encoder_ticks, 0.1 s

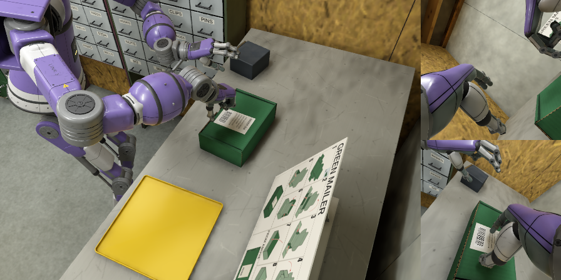R joints 91 62 -89 100 84 -42 -6, 505 -214 130, 0 0 -100, 73 69 0, 34, tips 15 12 124, 15 78 125, 6 44 74, -10 40 67. L joints 61 27 -83 105 -49 -63 82, 544 -23 170, 86 -5 -51, -47 32 -82, 84, tips 15 3 125, 24 -96 126, 6 -97 126, -10 -40 66. Torso joints 504. Base. Camera 478 -971 914, -1 64 -77, 100 -4 -5
3080,2748,1034,3186,3007,1566,1980,34,15,12,124,15,78,125,6,44,74,-10,40,67,2746,2357,1100,3240,1494,1326,2982,84,15,3,125,24,-96,126,6,-97,126,-10,-40,66,504,0,0,2048

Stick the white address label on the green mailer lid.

3073,2711,1036,3158,3017,1565,1954,29,15,16,124,15,75,125,6,44,74,-10,40,66,2745,2356,1100,3240,1494,1327,2983,85,15,3,125,24,-96,126,6,-97,126,-10,-40,66,504,0,0,2048
